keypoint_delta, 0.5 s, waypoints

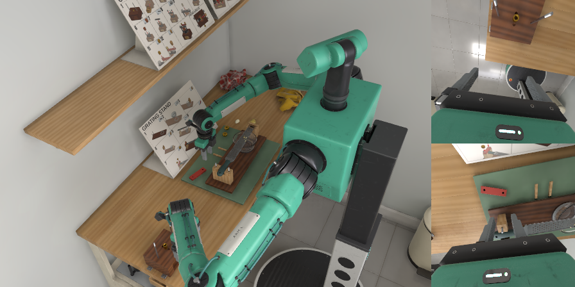R -113 1330 1308, 0 100 1, 48 -1 88, 37. L -170 1283 804, 1 100 0, 51 0 86, 110. Base. Camera 1483, -4 69 72, 100 6 0

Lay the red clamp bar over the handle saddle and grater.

R472528503533501493465501506 L500500500 B500500500
